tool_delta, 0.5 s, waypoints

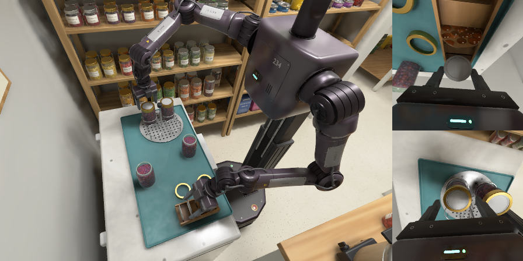R -212 729 776, 0 100 0, 81 0 59, 86. L 26 793 263, -57 79 -22, 36 0 -93, 66. Base. Camera 1729, 5 77 64, 100 -7 0

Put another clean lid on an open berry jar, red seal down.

R500500456500501501500 L485500481500500500494 B500500500
